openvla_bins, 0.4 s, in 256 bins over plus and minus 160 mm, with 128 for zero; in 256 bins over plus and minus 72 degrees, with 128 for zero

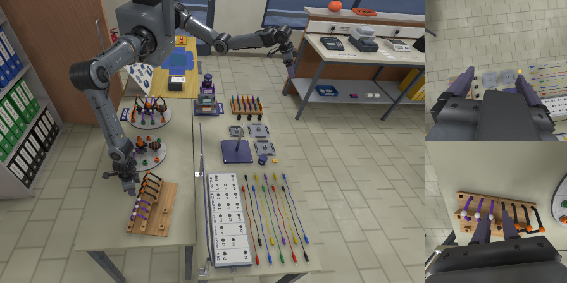R -382 234 1082, -8 68 73, -28 -72 64, 28. L 437 -395 1259, 42 66 62, -21 74 -64, 94. Base. Camera 1133, 8 -68 -73

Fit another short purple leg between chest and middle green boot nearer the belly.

140 180 96 126 148 149 75 128 128 128 128 128 128 255 128 128 128
